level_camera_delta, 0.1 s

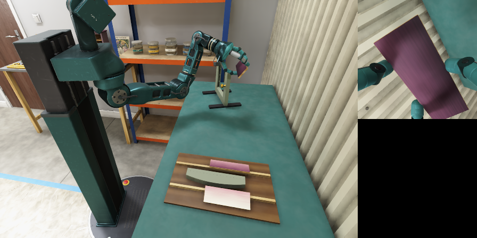R 294 331 928, 82 56 -11, -14 38 92, 73, tips 0 -44 152, 42 24 152, -36 21 151. Base. Camera 637, -2 57 82, 100 4 0

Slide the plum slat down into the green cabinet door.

R486485563500494484485t500504499i488492498m507496498
